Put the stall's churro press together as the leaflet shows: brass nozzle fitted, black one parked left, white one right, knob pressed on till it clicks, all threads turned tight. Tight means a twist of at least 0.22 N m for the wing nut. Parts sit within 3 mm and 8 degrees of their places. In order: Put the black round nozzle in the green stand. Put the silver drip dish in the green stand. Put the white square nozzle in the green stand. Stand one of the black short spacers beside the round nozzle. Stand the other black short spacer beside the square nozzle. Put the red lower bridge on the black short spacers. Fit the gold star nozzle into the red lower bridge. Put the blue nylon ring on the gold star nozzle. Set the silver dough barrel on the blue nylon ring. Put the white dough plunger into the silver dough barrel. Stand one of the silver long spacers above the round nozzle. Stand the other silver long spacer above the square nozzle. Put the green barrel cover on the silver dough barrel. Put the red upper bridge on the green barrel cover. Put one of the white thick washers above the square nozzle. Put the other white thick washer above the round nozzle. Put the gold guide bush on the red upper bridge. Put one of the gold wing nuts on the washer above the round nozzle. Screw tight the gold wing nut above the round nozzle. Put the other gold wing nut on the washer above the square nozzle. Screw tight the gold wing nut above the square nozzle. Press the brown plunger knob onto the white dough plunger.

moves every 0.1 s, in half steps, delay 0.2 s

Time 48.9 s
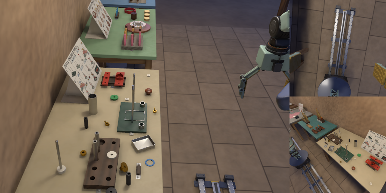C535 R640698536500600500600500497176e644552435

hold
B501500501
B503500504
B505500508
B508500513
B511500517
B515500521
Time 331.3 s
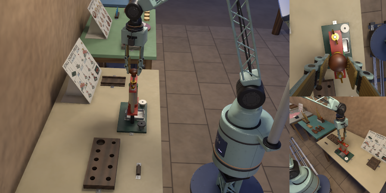C535 R492713617500600500596500471045e593571597

R500508500
R500506500
hold
hold
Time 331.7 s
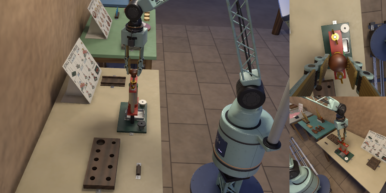C535 R492714617500600500596500471045e593571597

hold
R500504500500500500514
hold
hold
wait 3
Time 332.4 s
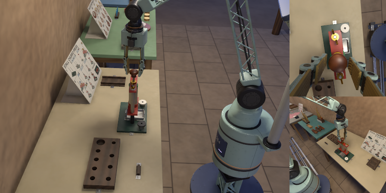C535 R492715617500600500596500471060e592571597

R500494500
R500484500
R500466500
R499450498
R502446491500496500500
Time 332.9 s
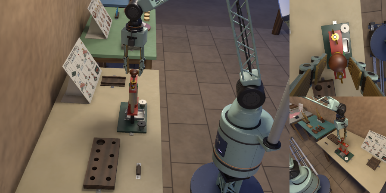C535 R492713617500600500596500471060e593571597

R507456481500488500500
R512470465499480498540
R518484449499474498540
R519492438499468498540
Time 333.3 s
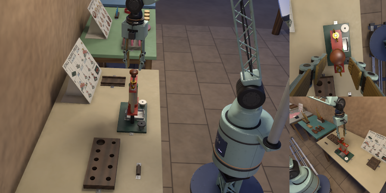C535 R493703615499600500597501475060e599569595

R524494432500464500540
R524496432498464501540
R524496432498466499540
R520494440498468499537
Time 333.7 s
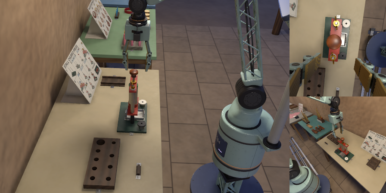C535 R497700603499600501600501497098e604567591

R517496445498472499500
R516498456498476499500
R512498465497480497500
R509498474497486497500
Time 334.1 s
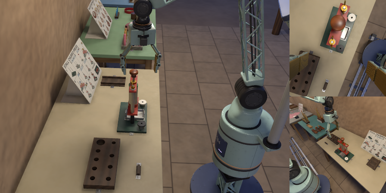C535 R501699590499600502598501521150e609566587

R504498484498492499500
R502498491
hold
R500500500498500501500
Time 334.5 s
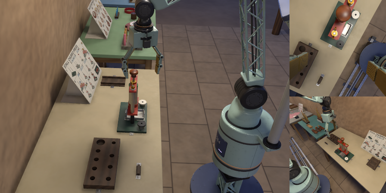C535 R503699584500600501595500531150e610565585

hold
hold
hold
hold
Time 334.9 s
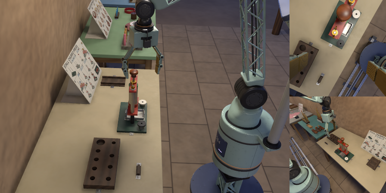C535 R503699584500600500595500532150e611565585

hold
hold
hold
hold
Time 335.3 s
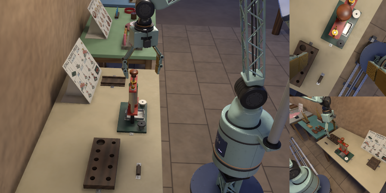C535 R503699584500600500595500532150e611565585

hold
hold
hold
hold
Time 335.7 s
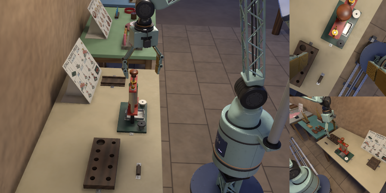C535 R503699584500600500595500532150e611565585

done
